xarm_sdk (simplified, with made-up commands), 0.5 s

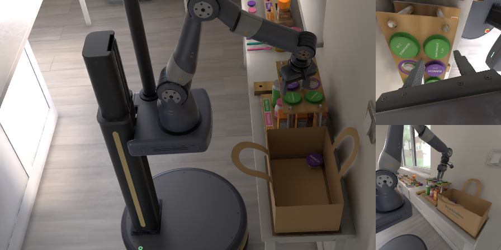R 469 -12 248, -9 21 -97, -93 -37 1, 64. Base. Camera 257 -1338 1468, -9 69 -72, 99 2 -11
arm.set_servo_cartesian([468.6, -12.0, 248.0, 179.6, 13.1, -68.2])
arm.set_gripper_position(493)
base.move(0.0, 0.0, 0.0)

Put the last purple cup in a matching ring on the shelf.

arm.set_servo_cartesian([493.5, -75.0, 264.9, 180.0, -1.9, -28.9])
